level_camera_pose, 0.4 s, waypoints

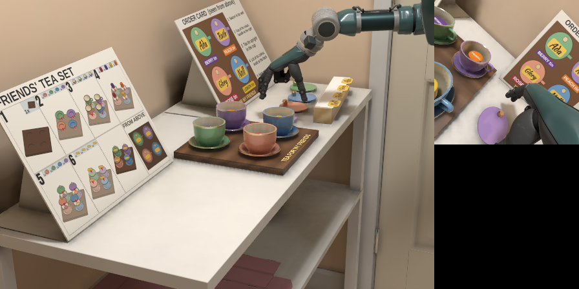R 167 579 1835, 1 100 0, -95 1 32, 96, tips 15 -10 124, 24 103 125, 6 104 125, -10 40 67, -22 39 60. Base. Camera 1433, -1 36 93, 100 2 0
R542645709501600500405501532096t500500500i500500500m500500500r500500500l500500500 B500500500

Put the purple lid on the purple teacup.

R542649714501600500405500532096i500500501l501500500
